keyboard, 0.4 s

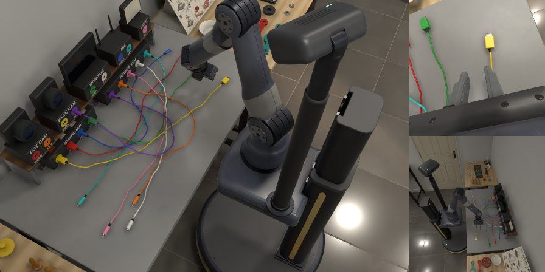R 12 1230 1115, 24 87 43, 87 0 -50, 28. Base. Camera 1320, 0 83 56, 100 0 0

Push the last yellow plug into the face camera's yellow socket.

> d61 f26 w36 e9
